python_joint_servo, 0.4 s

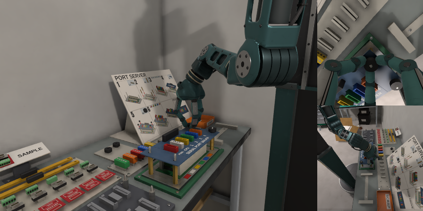R joints 104 0 101 34 -81 120, 56 -340 92, -1 0 -100, -73 68 1, 21, tips 0 -17 152, 18 10 152, -16 9 152. Torso joints 813. Base. Camera 415 270 320, -35 -91 -22, -93 37 -3
arm.servo_j([1.813, 0.007, 1.761, 0.593, -1.408, 2.088])
arm.gripper.move(0.021)
arm.move_thumb(0.000, -0.017, 0.152)
arm.move_index(0.018, 0.010, 0.152)
arm.move_middle(-0.016, 0.009, 0.152)
torso.move(0.813)
base.move(0.000, 0.000, 0.000)

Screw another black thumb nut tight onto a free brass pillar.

arm.servo_j([1.713, -0.066, 1.834, 0.281, -1.123, 2.677])
arm.gripper.move(0.023)
arm.move_thumb(0.000, -0.018, 0.152)
arm.move_index(0.019, 0.010, 0.152)
arm.move_middle(-0.017, 0.010, 0.152)
